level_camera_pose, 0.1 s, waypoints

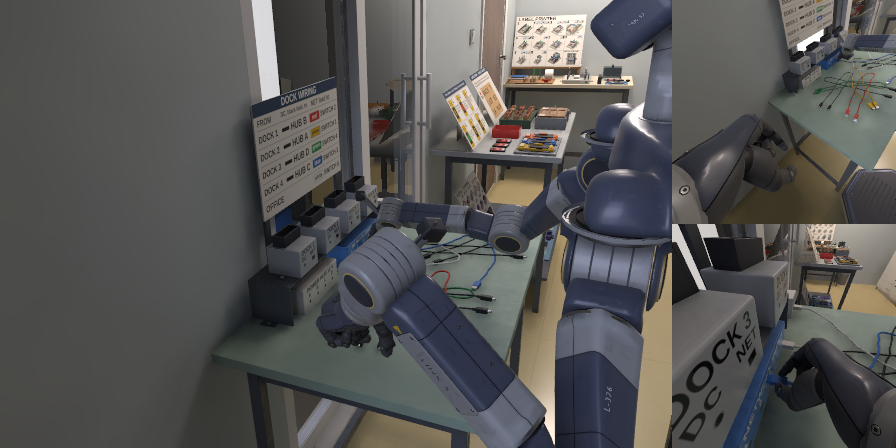R 62 680 1481, -48 83 30, 50 -2 86, 1, tips 14 37 123, 16 61 126, 7 45 62, -10 43 56, -22 42 51. L 29 441 638, 29 93 24, 64 0 -77, 14, tips 15 -26 124, 16 -68 126, 6 -43 74, -10 -41 66, -21 -39 59. Base. Camera 714, -2 38 92, 100 6 0
R515670620452583530550498586001t500500500i500500500m500500500r500500500l500500500 L507610409529593524564500423014t500500500i500500500m500500500r500500500l500500500 B500500500

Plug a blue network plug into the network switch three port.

R516670620452582530551498586001t500498500i501502500l501499500 Lr500500499 B500500501
